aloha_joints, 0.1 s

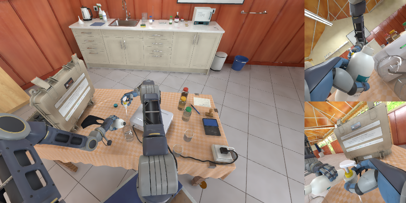R joints 35 81 2 45 56 104 -56, 712 -286 183, -56 77 -33, 81 59 0, 30, tips 13 18 104, 20 61 105, 5 61 105, -9 36 47. L joints 10 64 32 121 -47 -52 -8, 632 -161 140, 17 -59 -79, -53 63 -58, 50, tips 18 -10 104, 16 -73 106, 3 -72 105, -11 -73 102. Torso joints 597. Camera 125 -52 829, 54 -44 -72, -63 -77 0
[0.176, 1.109, 0.550, 2.114, -0.823, -0.905, -0.137, 0.62, 0.018, -0.010, 0.104, 0.016, -0.073, 0.106, 0.003, -0.072, 0.105, -0.011, -0.073, 0.102, 0.610, 1.421, 0.038, 0.786, 0.982, 1.810, -0.977, 0.38, 0.013, 0.018, 0.104, 0.020, 0.061, 0.105, 0.005, 0.061, 0.105, -0.009, 0.036, 0.047, 0.597]

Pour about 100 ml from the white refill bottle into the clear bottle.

[0.187, 1.115, 0.558, 2.111, -0.837, -0.893, -0.107, 0.44, 0.020, -0.064, 0.077, 0.017, -0.045, 0.101, 0.004, -0.048, 0.099, -0.010, -0.065, 0.101, 0.610, 1.421, 0.038, 0.786, 0.982, 1.810, -0.977, 0.19, 0.013, 0.026, 0.103, 0.020, 0.057, 0.105, 0.005, 0.058, 0.104, -0.009, 0.036, 0.047, 0.597]
